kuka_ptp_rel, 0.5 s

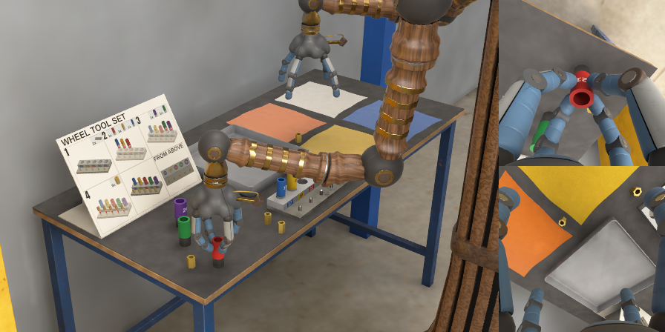R joints 48 56 -85 97 56 -97 -45, 681 -219 239, 0 0 -100, 0 100 0, 195, tips 0 -110 179, 109 0 179, 0 109 179, -109 0 179. L joints -47 7 87 104 -7 -104 -61, 468 491 72, 0 0 -100, -94 35 0, 25, tips 0 23 179, 23 0 179, 0 -22 179, -22 -1 178. Torso joints 602. Base. Camera -614 1698 1166, 55 -69 -47, -78 -63 0

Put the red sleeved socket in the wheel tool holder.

L: PTP_REL {A1 4.83, A2 2.85, A3 -4.69, A4 6.60, A5 -3.28, A6 -7.37, A7 -2.89}
L: GRIP(10.3)
L: SET_thumb({thumb_x 0.0, thumb_y -4.2, thumb_z -2.6})
L: SET_index({index_x -6.7, index_y -0.5, index_z -5.0})
L: SET_middle({middle_x 0.0, middle_y 6.7, middle_z -4.5})
L: SET_ring({ring_x 6.7, ring_y 0.5, ring_z -4.5})
